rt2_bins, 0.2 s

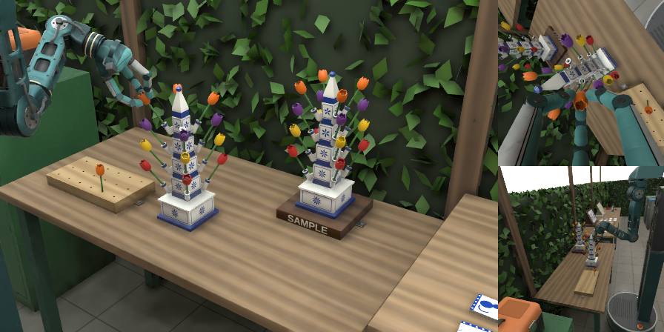R 397 -50 361, 38 -37 -85, -23 85 -47, 19, tips 0 -18 152, 15 9 152, -15 9 152. Base. Camera -505 -1069 836, 71 54 -45, 60 -80 -1

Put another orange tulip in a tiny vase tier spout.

0 131 125 122 128 128 128 248 128 128 128 128 128 128 128 128 128 128 128 128
